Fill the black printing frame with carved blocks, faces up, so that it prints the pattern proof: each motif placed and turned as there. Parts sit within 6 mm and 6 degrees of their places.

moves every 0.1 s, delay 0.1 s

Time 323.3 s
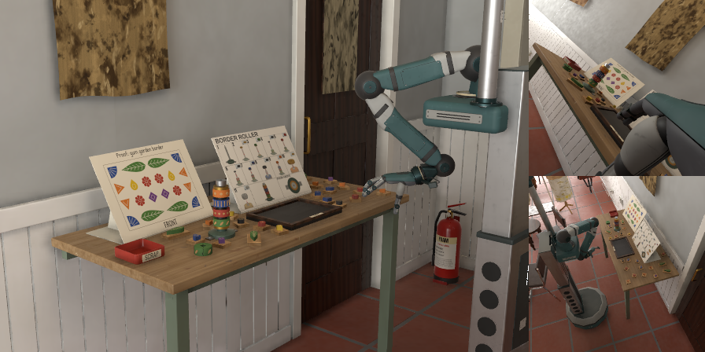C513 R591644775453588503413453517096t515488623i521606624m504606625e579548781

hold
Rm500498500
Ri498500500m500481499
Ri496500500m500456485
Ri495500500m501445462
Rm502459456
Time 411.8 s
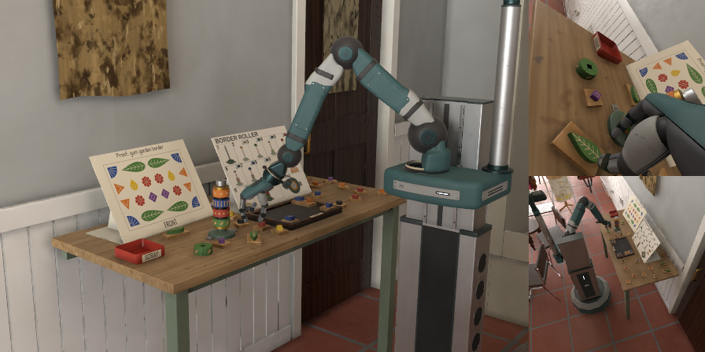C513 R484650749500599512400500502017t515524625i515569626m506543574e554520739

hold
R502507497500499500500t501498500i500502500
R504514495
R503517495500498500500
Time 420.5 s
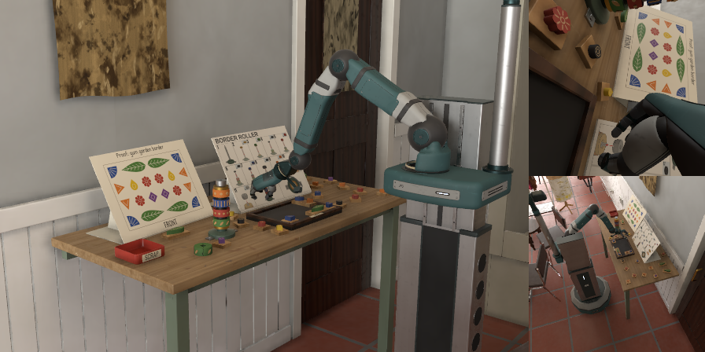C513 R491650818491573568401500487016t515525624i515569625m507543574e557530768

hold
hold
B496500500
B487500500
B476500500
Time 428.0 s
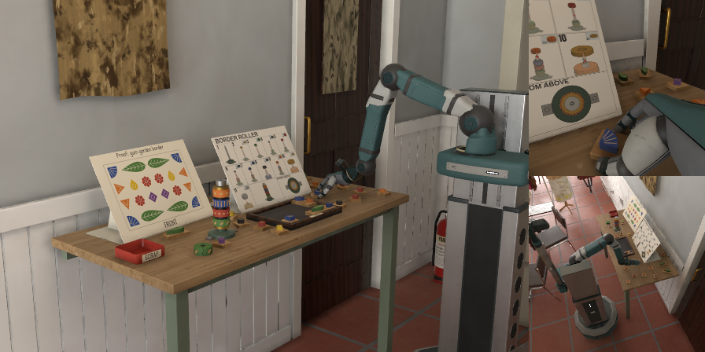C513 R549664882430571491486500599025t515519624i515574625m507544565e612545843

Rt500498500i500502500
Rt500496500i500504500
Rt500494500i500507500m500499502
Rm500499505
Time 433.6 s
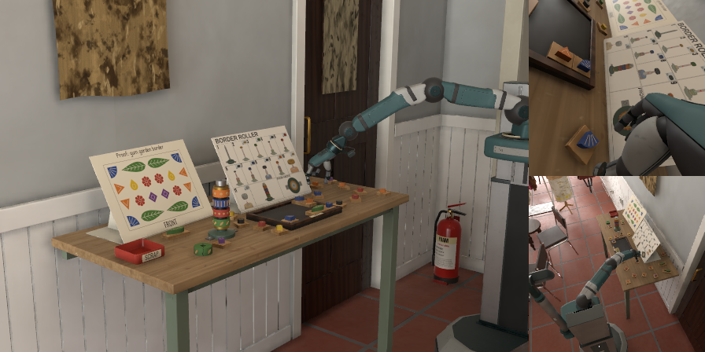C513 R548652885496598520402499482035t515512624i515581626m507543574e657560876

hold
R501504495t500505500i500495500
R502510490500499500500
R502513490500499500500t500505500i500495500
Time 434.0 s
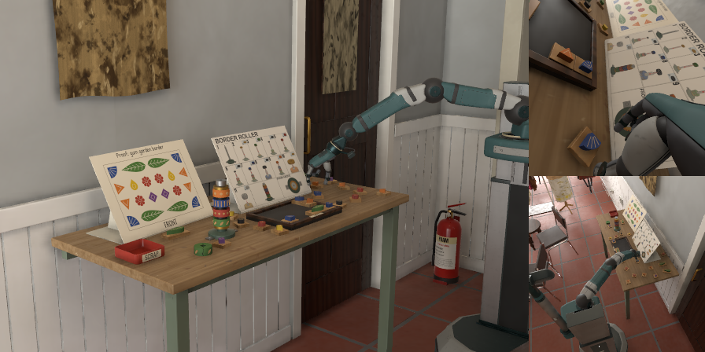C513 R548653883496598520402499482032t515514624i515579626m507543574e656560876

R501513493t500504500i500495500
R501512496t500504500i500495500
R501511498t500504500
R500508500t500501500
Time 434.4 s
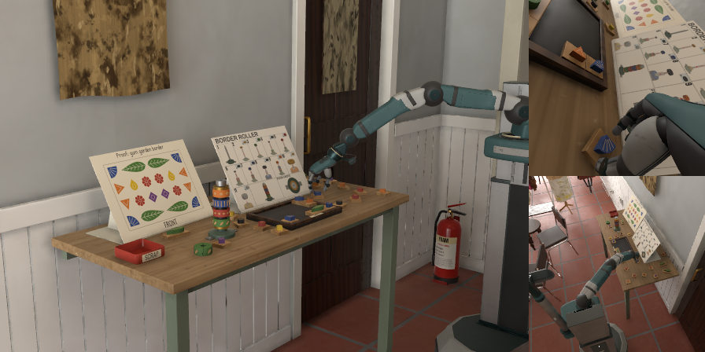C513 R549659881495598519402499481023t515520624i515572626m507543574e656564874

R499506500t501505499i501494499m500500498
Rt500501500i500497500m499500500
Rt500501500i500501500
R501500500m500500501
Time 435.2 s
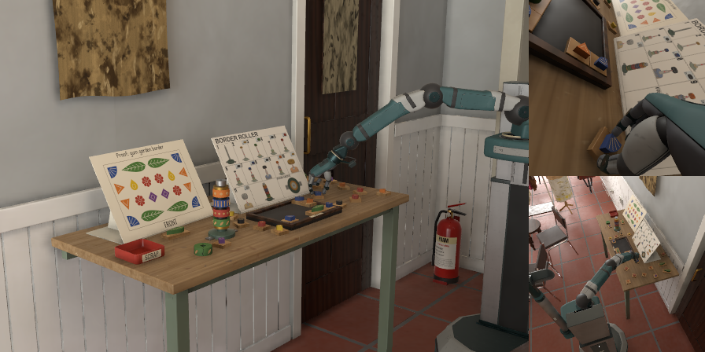C513 R549661881495598519402499481015t515525624i516568626m506543574e655565874

Rt500504500i500495500
Rt500504500i500495500
Rt500504500i500495500
Rt500502499i500497499
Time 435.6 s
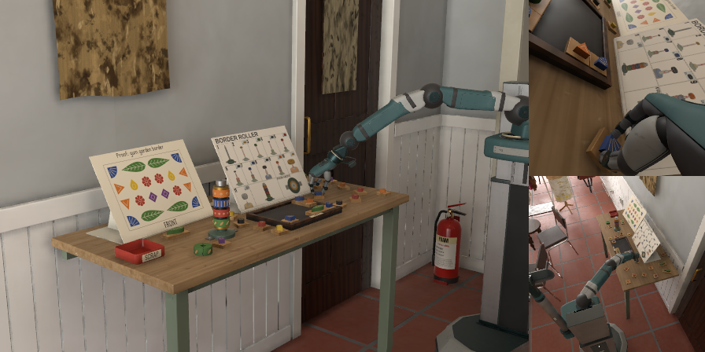C513 R549661881495598519402499481011t515528625i515564626m506543574e655565874

Rt500503499i500496498m500500498
R500499500t500505499i500494499m500500497
R500490500t500506499m500500497
R501481502i501495499m500500497
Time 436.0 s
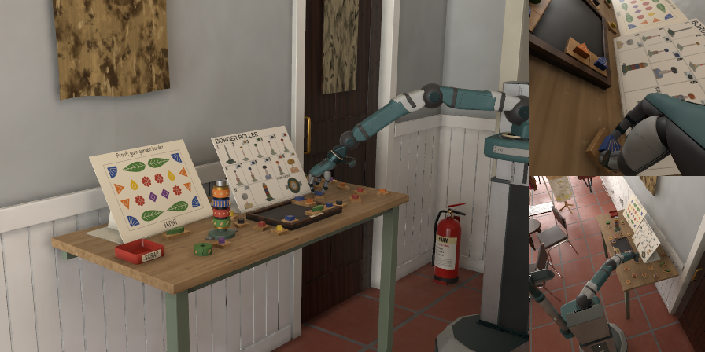C513 R549661881495598519402499481010t515528624i515563626m507544572e655565874

R505475514500502500500
R510474530500504500500
R515481544500507500500
R520491553500509499500
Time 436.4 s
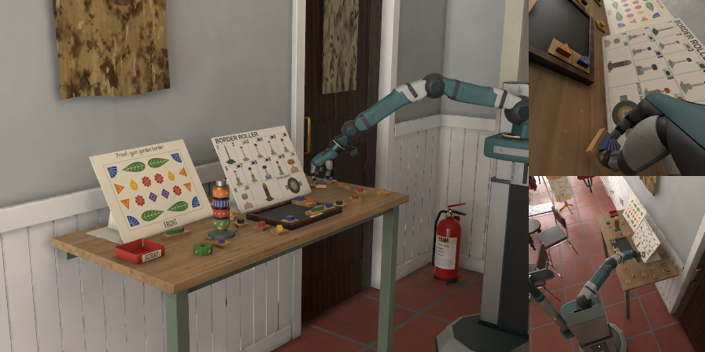C513 R552650890496598520401498486010t515529624i515563626m507544569e658556877

R524497556500509499500
R525499557500509500500
R528500556500509500500
R530500555500509499500
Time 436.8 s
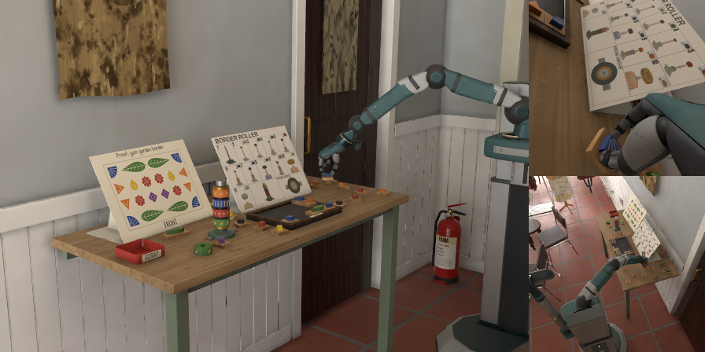C513 R564649916499598520400499501010t515529624i515563626m507544569e663546890

R532500554500509499500
R534500553500510500500
R536500552500510500500
R538500550500509499500
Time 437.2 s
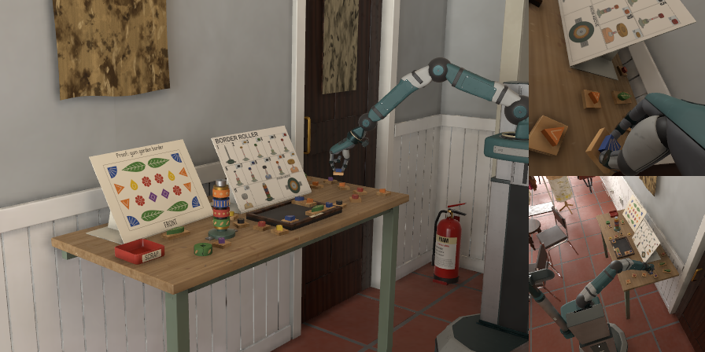C513 R579649938502598520401499516010t515529624i515563626m507544569e669541900

R541500549500509499500
R542500547500510500500
R544500545500510500500
R546501543500510500500
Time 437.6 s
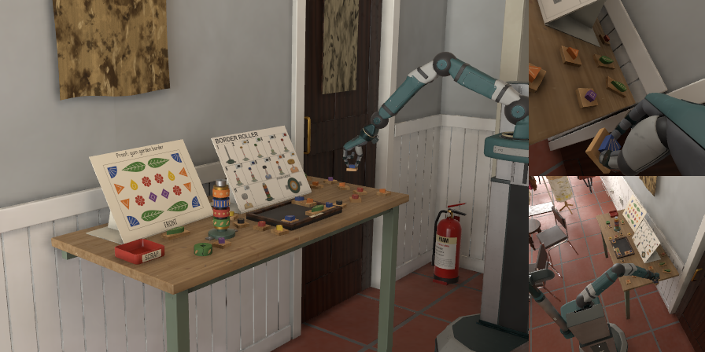C513 R595649956505598519404499529010t515529624i515563626m507544569e675537907

R548500541500510500500
R549500540500510499500
R551500538500510499500
R553501535500510500500
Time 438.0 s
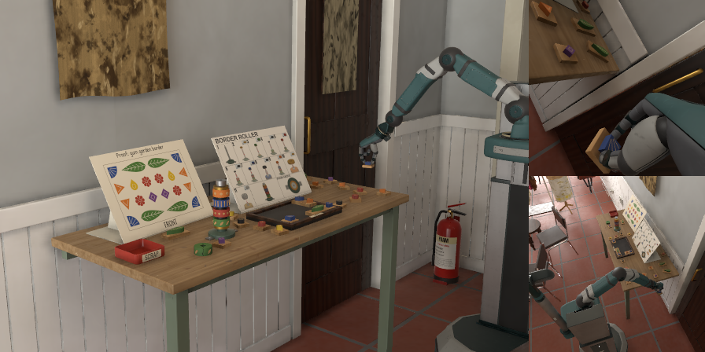C513 R619649974509598518411500545010t515529624i515563626m507544569e686532916

R554500533500511500500
R555500530500511500500
R552500526500510499500
R548500522500509499500
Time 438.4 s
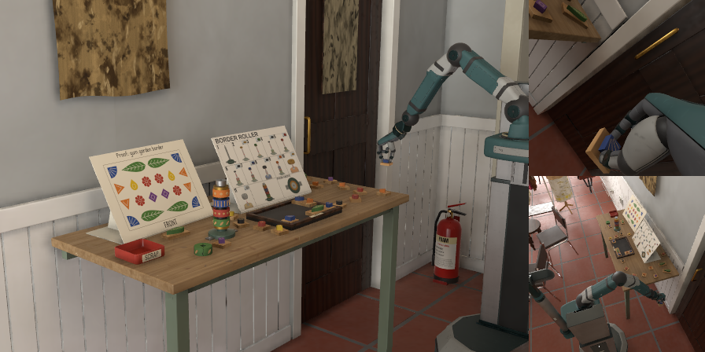C513 R642650986511598516419499559010t515529624i515563626m507544569e696528922

R538500516500507499500
R526500511500505500500
R514500506
hold
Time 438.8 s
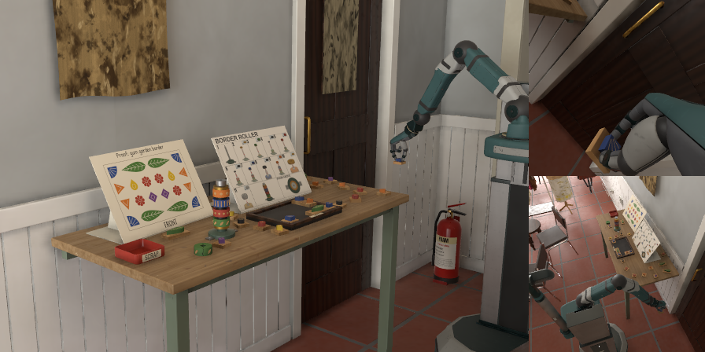C513 R653650991512598515424499565010t515529624i515563626m507544569e701526924

R502500501
hold
hold
hold
R500500500500500500500
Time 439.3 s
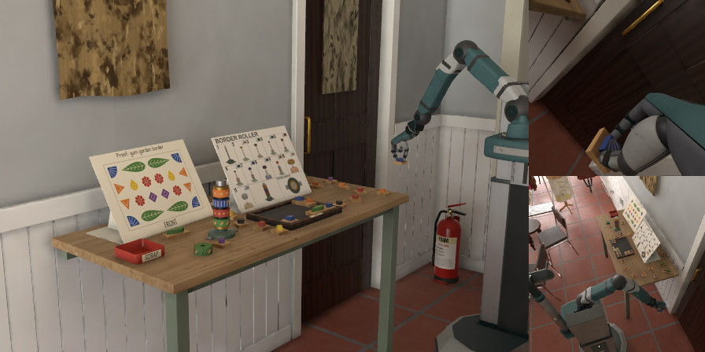C513 R654650991513598515424500565010t515529624i515563626m507544569e701526924

R501500500
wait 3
B501500500
B504500500
B509500500
B514500500
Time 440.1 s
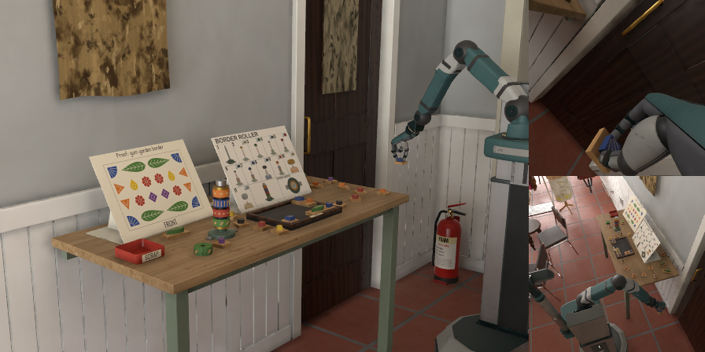C513 R654650991513598515424499565010t515529624i515563626m507544569e700526923

B519500500
B524500500
B528500500
B533500500
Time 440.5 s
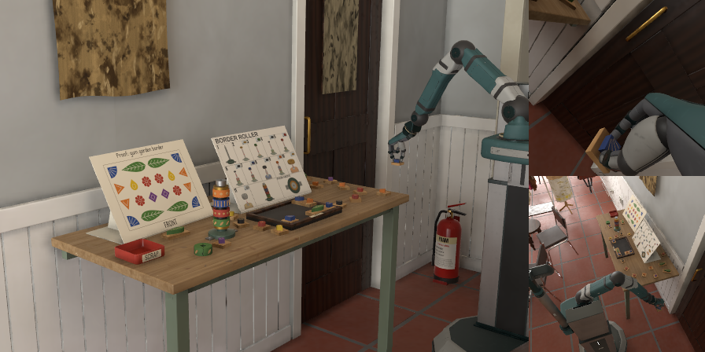C513 R647650984513598515424499565010t515529624i515563626m507544569e693526915

B537500500
B541500500
B545500500
B549500500
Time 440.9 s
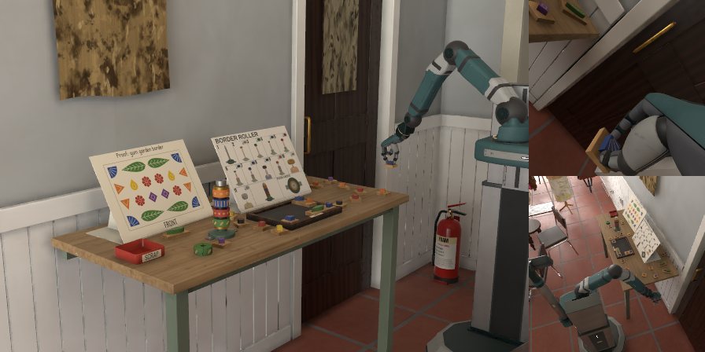C513 R638650973513598515424499565010t515529624i515563626m507544569e685526906

B553500500
B556500500
B559500501
B562500501
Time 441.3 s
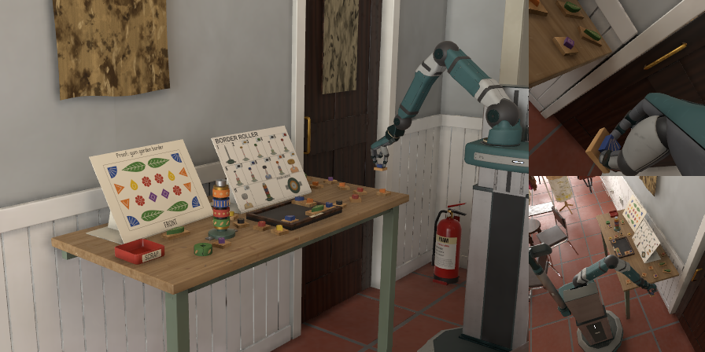C513 R620650953513598515424500565010t515529624i515563626m507544569e665526884

B564500500
B566500500
B568500500
B571500500
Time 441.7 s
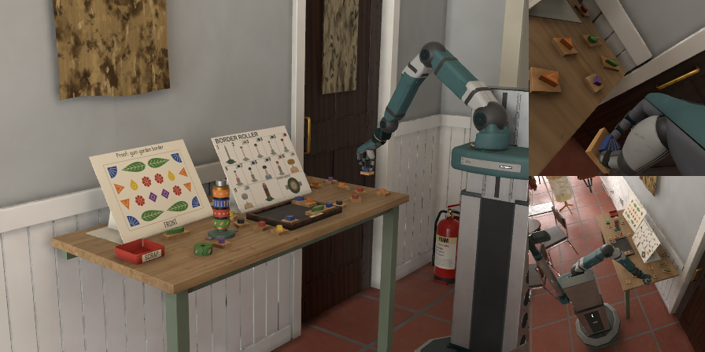C513 R601650932513598515424499565010t515529624i515563626m507544569e646526862

B572500500
B573500500
B574500500
B574500500
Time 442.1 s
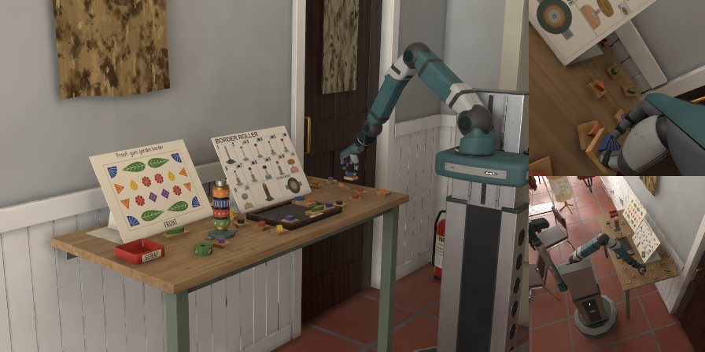C513 R580650908513598515424499565010t515529624i515563626m507544569e624526838

B574500500
B574500500
B573500501
B572500501
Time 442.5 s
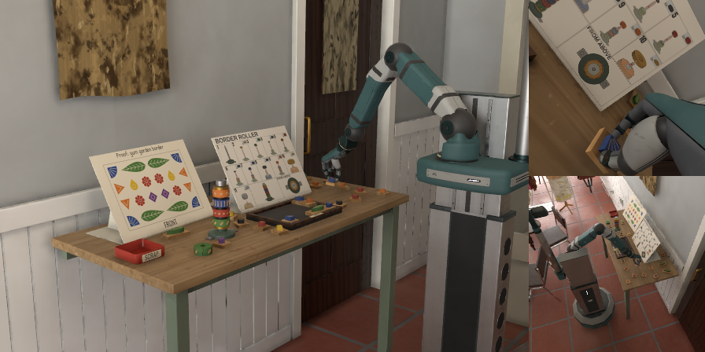C513 R561650886513598515424499565010t515529624i515563626m507544569e608526820

B572500500
B570500500
B568500500
R500500501 B566500500
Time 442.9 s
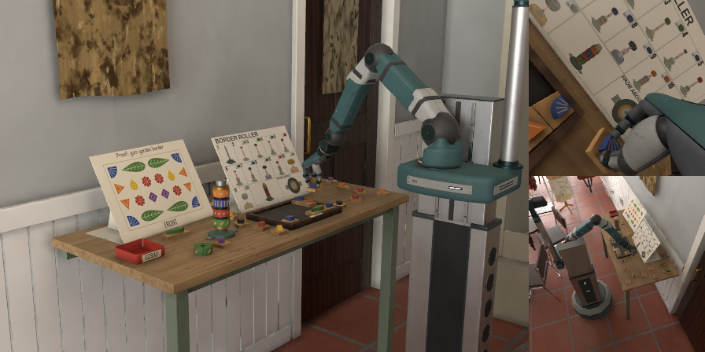C513 R540650863513598516424499565010t515529624i515563626m507544569e587526796

B563500500
B561500500
B558500500
B555500500
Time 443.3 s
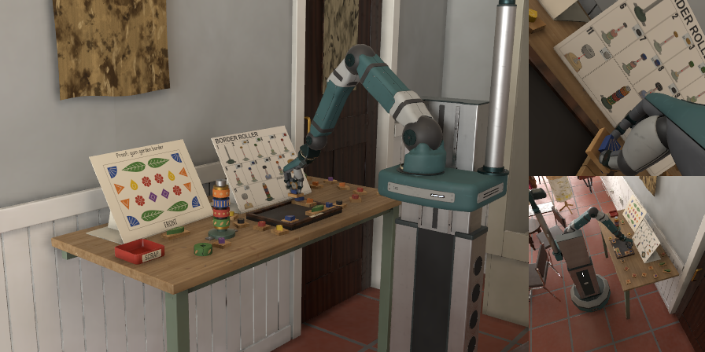C513 R521650842513598515424500565010t515529624i515563626m507544569e568526775

B552500500
B548500500
B543500500
B539500500
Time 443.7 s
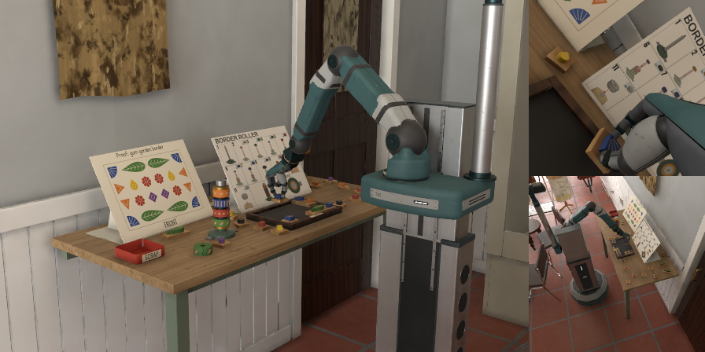C513 R504650823513598516424499565010t515529624i515563626m507544569e550526754

B536500500
B532500500
B527500501
B522500501
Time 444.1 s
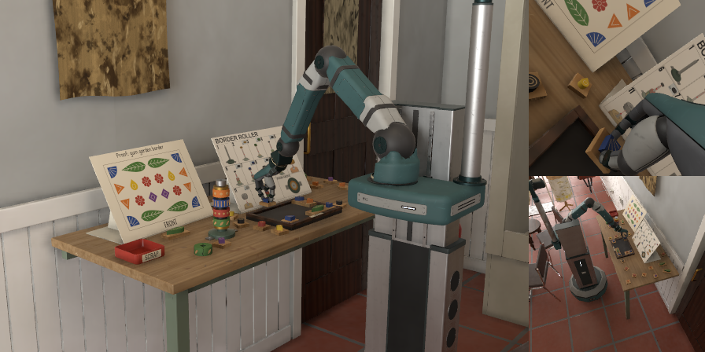C513 R495650812513598516424499565010t515529624i515563626m507544569e543526746

B517500500
B512500500
B508500500
hold
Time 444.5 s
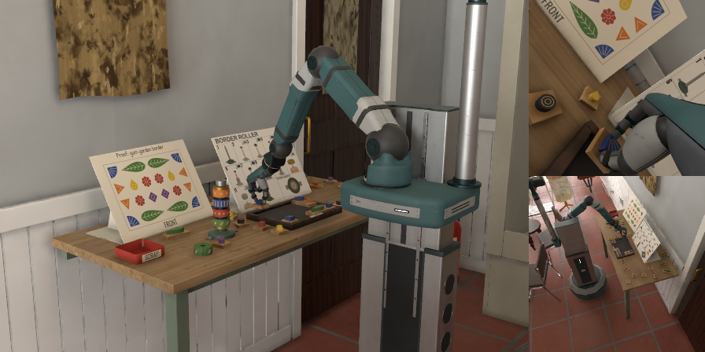C513 R489650806513598516424499565010t515529624i515563626m507544569e537526739

hold
hold
R504504503501500500500
R507508505
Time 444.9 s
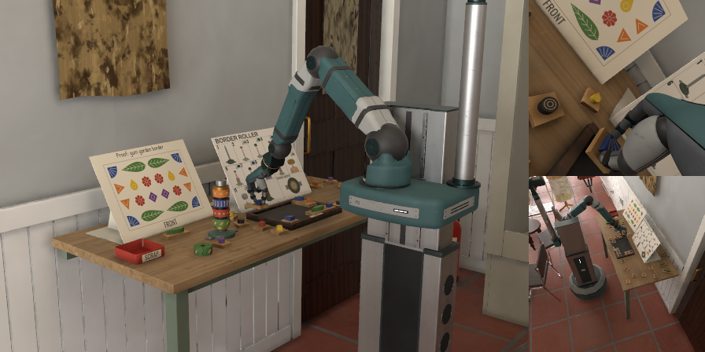C513 R489650806513598516424499565010t515529624i515563626m507544569e537527739

R506511504
R503511502500500500500
R501511501
R499509500
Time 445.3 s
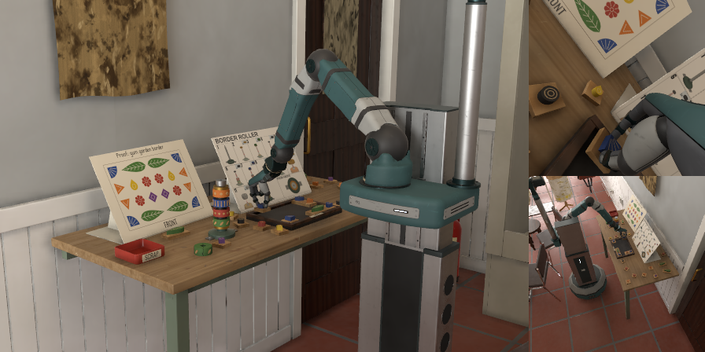C513 R492654807513598516424499565010t515529624i515563626m507544569e536529741

R498506500
R497505500
R497504500
R497503500
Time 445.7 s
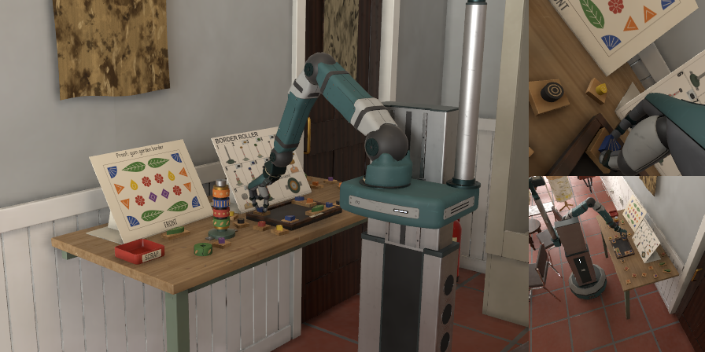C513 R491658808513598516424499565010t515529624i515563626m507544569e535532743

hold
hold
R499500499
hold
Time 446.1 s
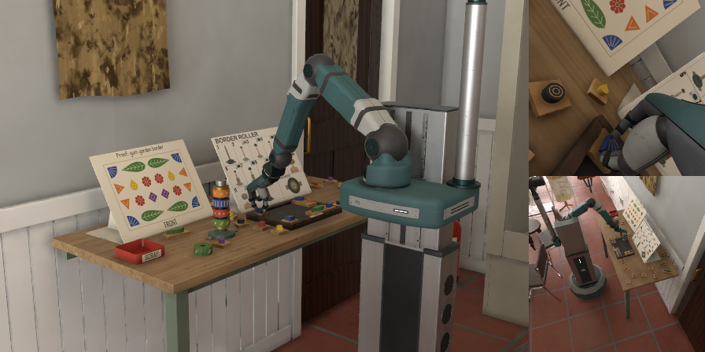C513 R490658808513598516424499565010t515529624i516563626m507544569e535533743

R499499499t502505499m500500499
hold
hold
hold
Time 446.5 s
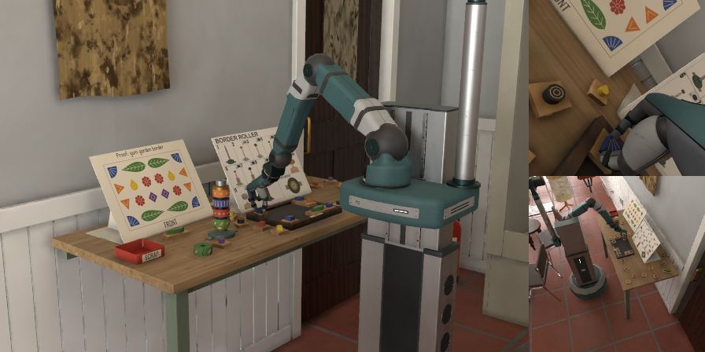C513 R490658807513598516424499565010t515528624i516563626m507544569e535532743

Rt501503500i500498500
Rt499500500i500499500
Rt500498500i500502500
Rt500496500i500504500
hold
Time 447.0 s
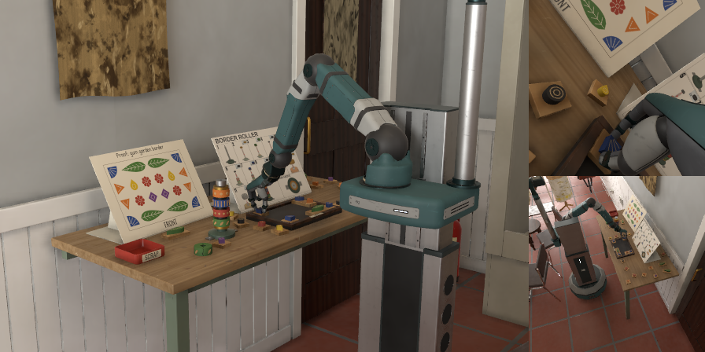C513 R490658807513598516424499565012t515527625i515564626m507544569e535532743

Ri500503500
Rt501500500m500500502
hold
Rt500501500m500500502
Rm500500502
R500495500m500500502
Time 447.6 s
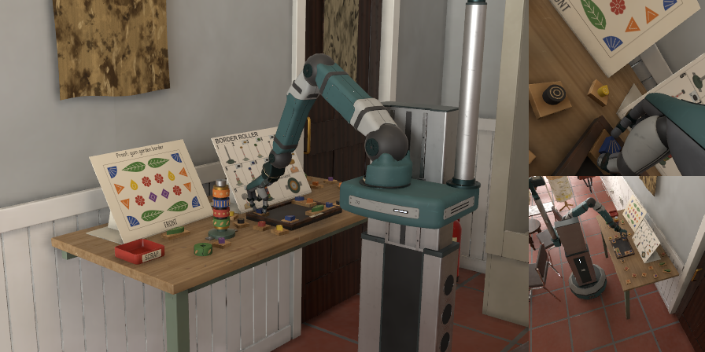C513 R490658807513598516424499565016t515525625i516568626m507544571e535532743

R500487500m500500502
R496476496499501501500m500500502
R488466490498501502500m499500502
R481458485497501503500
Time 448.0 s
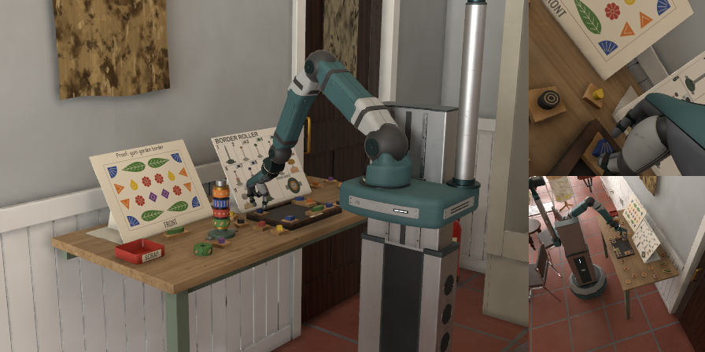C513 R488650806512598515425499566016t515525625i516568626m507543573e536526738

R475455481496502504500m500500501
R472455477495502505500
R471455475495502504500
R472455474494502504500
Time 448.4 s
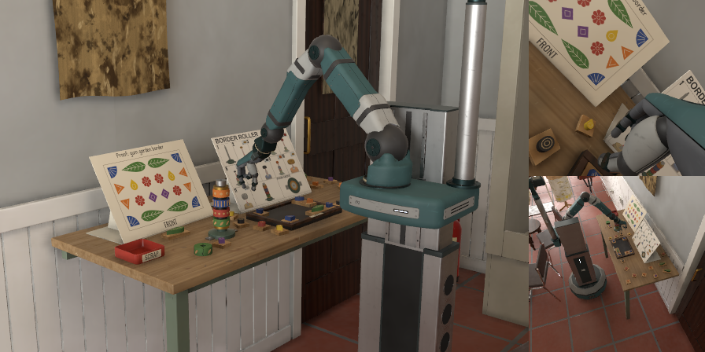C513 R479633799506599510426498567016t515525625i516568626m506543574e538517730

R472454474494502504500
R474457474495502504500
R476460474495502504500
R481467478496501503500
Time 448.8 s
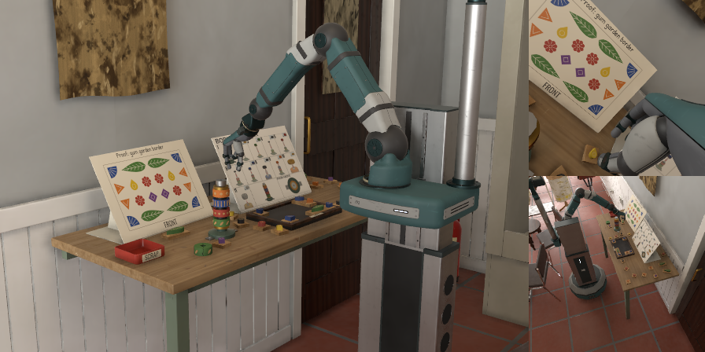C513 R467614788500600502428498569016t515525625i516568626m507543574e540509719

R486477484497501502500
R491487490
R496494496499500500500
hold
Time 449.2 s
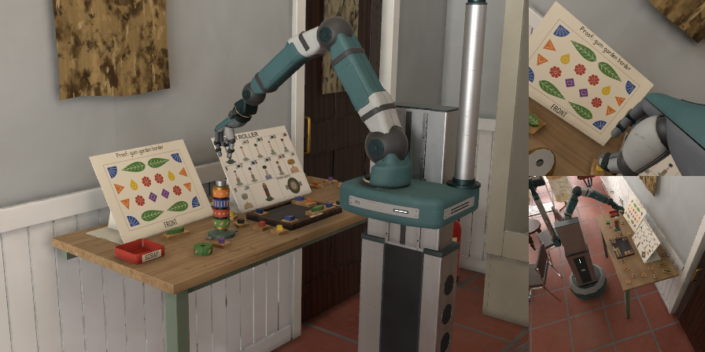C513 R461603780496600498429499571016t515525625i516568626m507543574e542506713

hold
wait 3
R499500499
hold
hold
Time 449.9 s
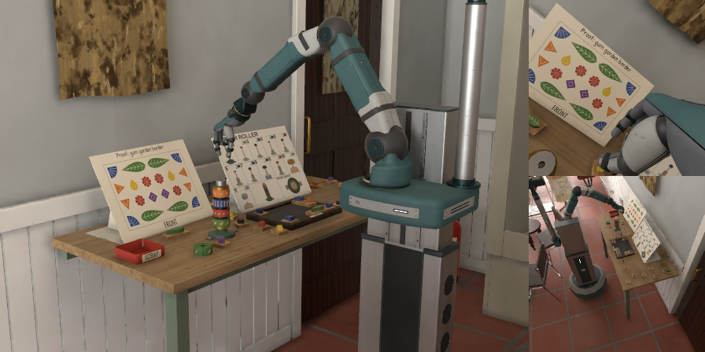C513 R460602780497600497429500570016t515525625i516568626m507543574e542506713

hold
B504500500
B516500500
B531500500
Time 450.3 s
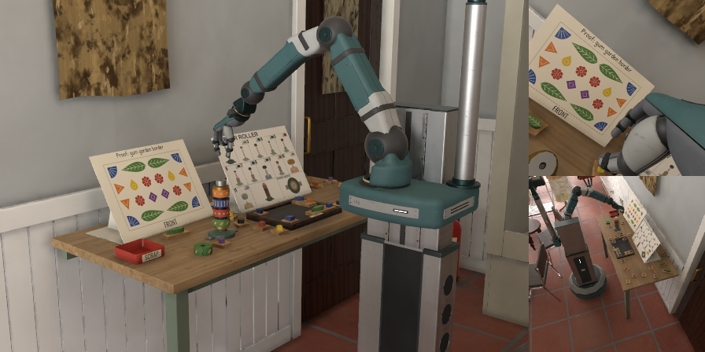C513 R459602778496600497429500570016t515525625i516568626m507543574e540506711

B543500500
B551500500
R500500500 B554500500
B551500500
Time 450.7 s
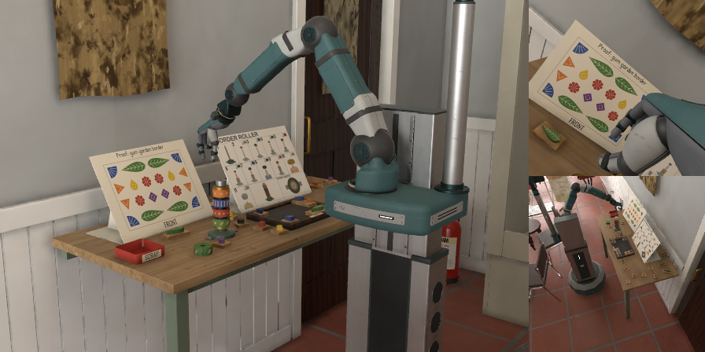C513 R444602762497600497429500570016t515525625i516568626m507543574e526506695

B542500500
B529500500
B514500500
hold
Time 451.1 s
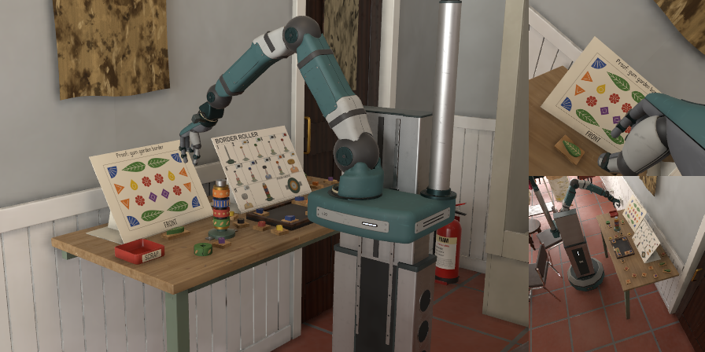C513 R435602752497600498429499570016t515525625i516568626m507543574e518506686

hold
R500500500
hold
hold
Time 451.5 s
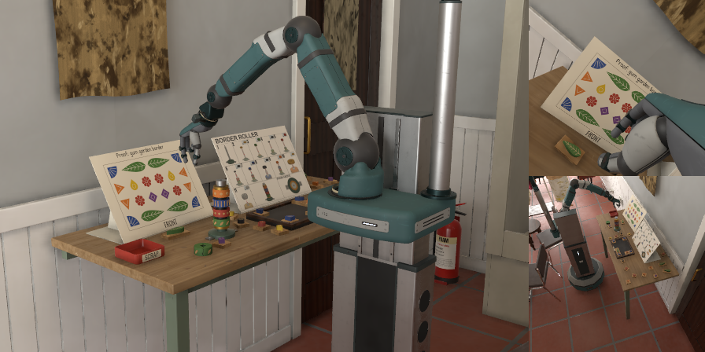C513 R435602752497600497429500570016t515525625i516568626m507543574e517506685

hold
hold
hold
R498510502
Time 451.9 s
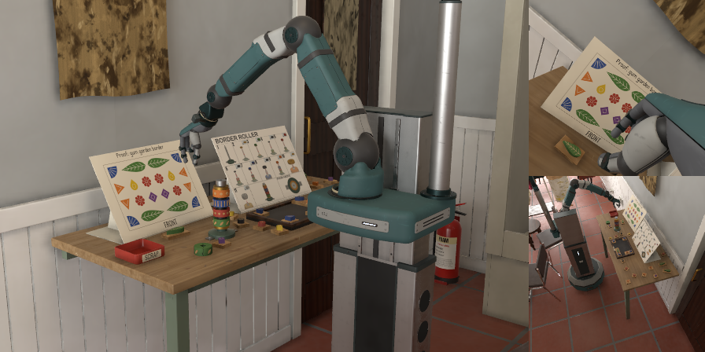C513 R435602752497600497429500570016t515525625i516568626m507543574e517506685

R495522504
R491537507
R488548510
R486556511
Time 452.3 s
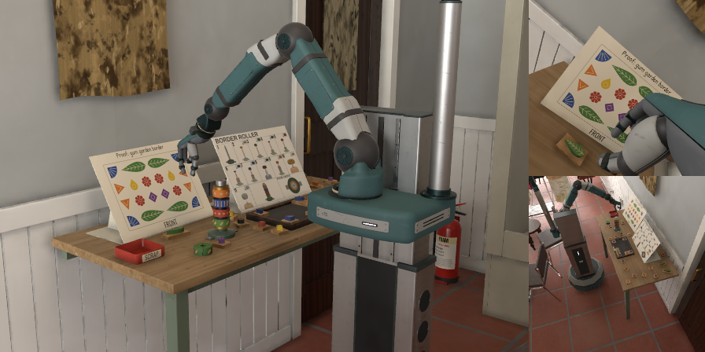C513 R433614754497600497429500570016t515525625i516568626m507543574e513510689

R486560512
R487559511
R488553510
R491540508
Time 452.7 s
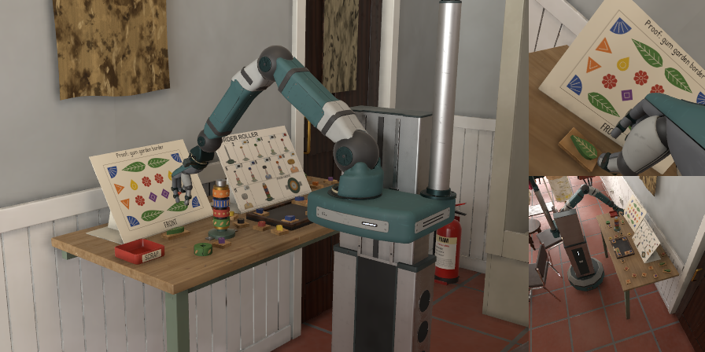C513 R427640759497600497429500570016t515525625i516568626m507543574e501525700

R494528505
R497514503
hold
hold
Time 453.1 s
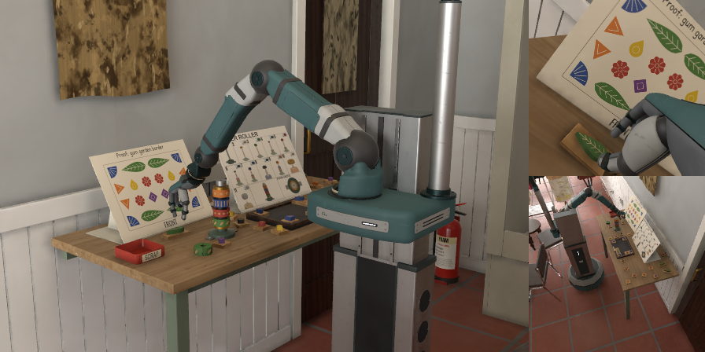C513 R424650761497600497429500570016t515525625i516568626m507543574e496535704

hold
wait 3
R501499500
hold
hold
